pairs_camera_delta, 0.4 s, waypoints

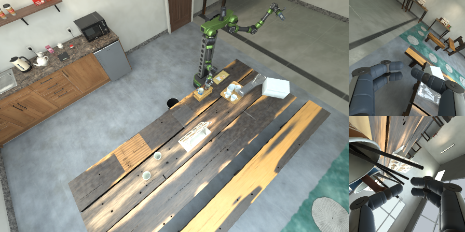R 482 -434 2028, -12 95 -30, 70 -13 -70, 14, tips 0 -16 129, 12 15 131, -12 15 131. L 1495 -1310 1979, 71 68 17, -40 60 -69, 14, tips 0 16 129, 12 -15 131, -12 -15 131. Base. Camera 1850, -6 -46 -89

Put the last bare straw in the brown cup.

R: position x=+0 y=-22 z=-51 rotation rx=+8.2 ry=-8.8 rz=-2.5 grip=+1 thumb thumb_x=+0 thumb_y=-1 thumb_z=+0 index index_x=+0 index_y=+0 index_z=+0 middle middle_x=+0 middle_y=+0 middle_z=+0 | L: position x=+0 y=+0 z=+0 rotation rx=+0.0 ry=+0.0 rz=+0.0 grip=+1 thumb thumb_x=+0 thumb_y=+1 thumb_z=+0 index index_x=+0 index_y=+0 index_z=+0 middle middle_x=+0 middle_y=+0 middle_z=+0 | base forward=+0 left=+0 turn_left=+0.0
